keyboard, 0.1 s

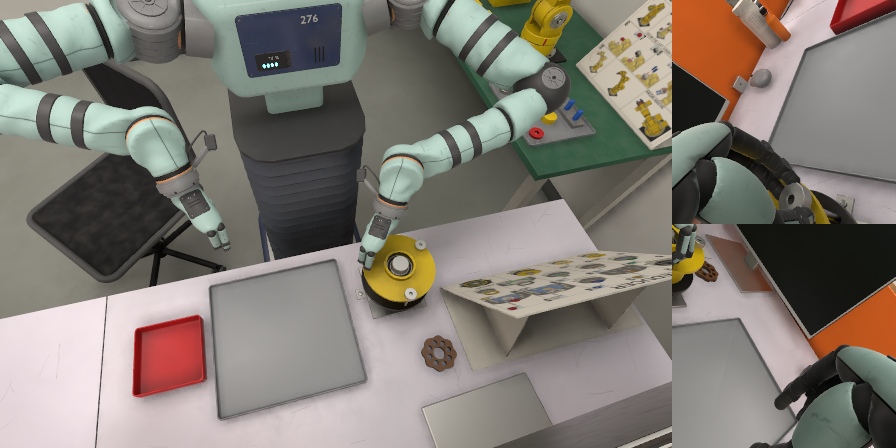R -207 586 314, 0 100 0, 55 0 -83, 20, tips 13 17 104, 13 62 106, 6 37 62. L 73 695 331, 0 100 0, 39 0 92, 17, tips 13 -25 104, 18 -55 105, 3 -55 105. Base. Camera 832, 0 86 50, 100 -1 0

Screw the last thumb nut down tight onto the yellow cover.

L> a1 w1 i1 e11 x15
